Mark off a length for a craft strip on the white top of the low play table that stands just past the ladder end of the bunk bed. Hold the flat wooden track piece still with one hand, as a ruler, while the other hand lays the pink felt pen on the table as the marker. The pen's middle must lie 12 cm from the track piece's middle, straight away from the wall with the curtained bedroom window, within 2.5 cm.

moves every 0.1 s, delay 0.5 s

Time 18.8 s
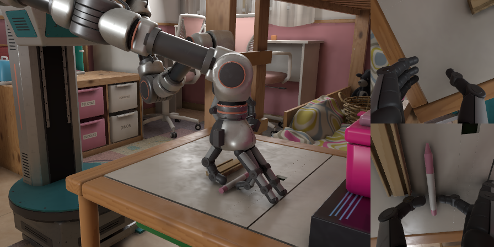C514 R524575416502600498578497438021t500480629i523600632m500518630r477603629e450490454 L535560495519595475408509462057t500538645i523464647m500464647r477464647e474545564

Rt500499500m500499500
Rt500500499i500502498m500497498r500498502
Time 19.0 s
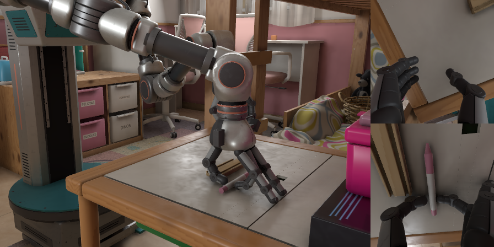C514 R524575416502600498578497438016t500482629i523600632m500516630r477603629e450490454 L535560495519595475408509462057t500538645i523464647m500464647r477464647e474545564

R500500499t500501499i500499501r500494505
R501496499t500503499i500497502m500496498e494496484
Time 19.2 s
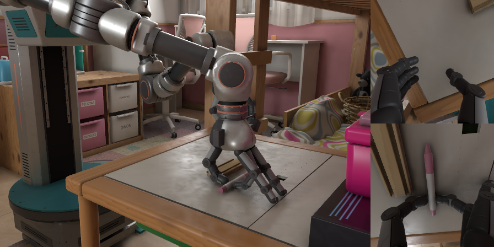C514 R524575416502600498578497438012t500483629i523600632m500513630r477603629e450490454 L535560495519595475408509462057t500538645i523464647m500464647r477464647e474545564

R502490499i500496503r500494505e487492471
R500486499r500494505e486489468
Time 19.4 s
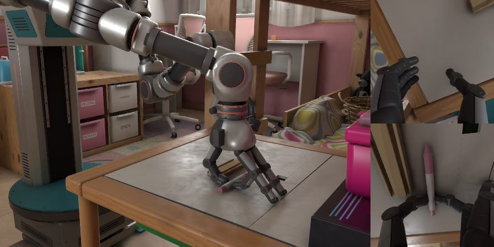C514 R524575416502600498578497438009t500484629i523600632m500511631r477603629e450490454 L535560495519595475408509462057t500538645i523464647m500464647r477464647e474545564

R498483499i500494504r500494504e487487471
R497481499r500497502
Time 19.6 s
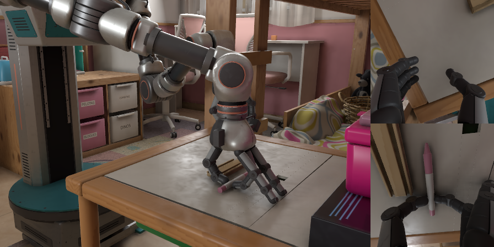C514 R524575416502600498578497438009t500484628i523599632m500510630r477602630e450490454 L535560495519595475408509462057t500538645i523464647m500464647r477464647e474545564

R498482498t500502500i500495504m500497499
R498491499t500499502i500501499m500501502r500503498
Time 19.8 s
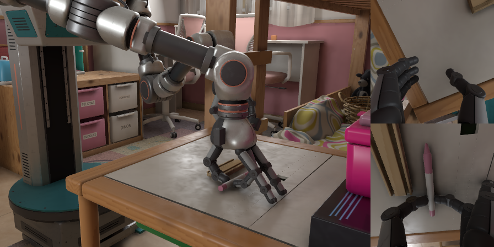C514 R524574416502600498578497438008t500484628i523597634m500510630r477598633e449489451 L535560495519595475408508462057t500538645i523464647m500464647r477464647e474545564

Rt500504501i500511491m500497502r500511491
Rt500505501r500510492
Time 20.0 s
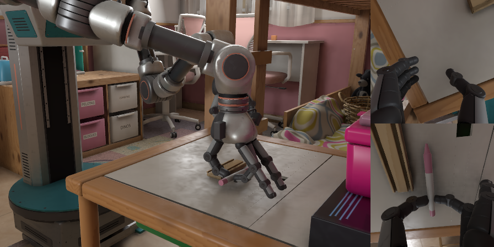C514 R524571415502600498578497438006t500485628i523595635m500509630r477595636e446487444 L535560495519595475408508462057t500538645i523464647m500464647r477464647e474546564

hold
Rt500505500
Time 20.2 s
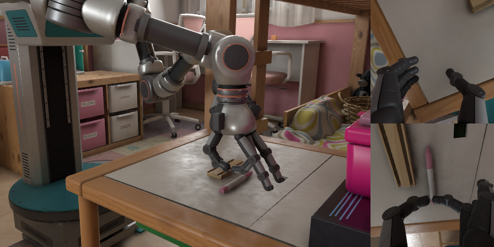C514 R524566415502600498578497438003t500486628i523591638m500507629r477592638e443484438 L535560495519595475408509462057t500538645i523464647m500464647r477464647e473545564

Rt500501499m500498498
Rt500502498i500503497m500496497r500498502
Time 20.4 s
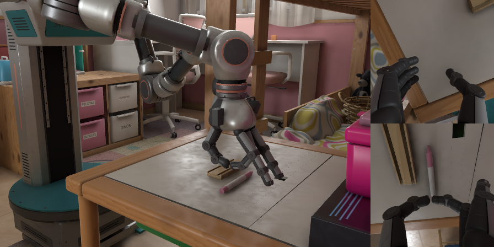C514 R523565415502600498578497438003t500486629i523592638m500507630r477594637e442483436 L535560495519595475408509462057t500538645i523464647m500464647r477464647e473545564

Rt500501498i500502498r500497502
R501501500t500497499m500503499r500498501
